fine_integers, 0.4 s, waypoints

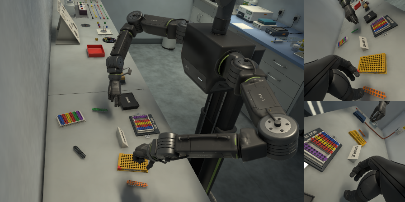R 412 -188 88, -2 -5 -100, 22 97 -5, 29, tips 13 19 105, 20 60 105, 5 60 105, -8 34 55, -18 33 50. L 433 258 129, 0 0 -100, -34 94 0, 24, tips 12 -21 104, 20 -57 105, 5 -58 105, -8 -34 56, -18 -33 50. Base. Camera 709 784 810, -37 -74 -56, -92 37 12
41218,-18806,8771,-3437,-31121,825,2851,1285,1885,10456,1974,6008,10546,498,5984,10550,-794,3420,5534,-1795,3258,5009,43302,25819,12872,5403,-30904,-37,2358,1230,-2129,10426,2025,-5736,10509,505,-5757,10534,-813,-3366,5561,-1768,-3309,4983,0,0,0

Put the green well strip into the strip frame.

49075,-24703,7271,-4822,-31018,145,2919,1310,1867,10490,1970,5990,10543,510,6009,10570,-798,3425,5414,-1743,3257,4943,43286,25858,12906,5270,-30942,-63,2340,1258,-2197,10430,2038,-5801,10555,508,-5807,10576,-816,-3359,5553,-1750,-3310,4994,62,22,0
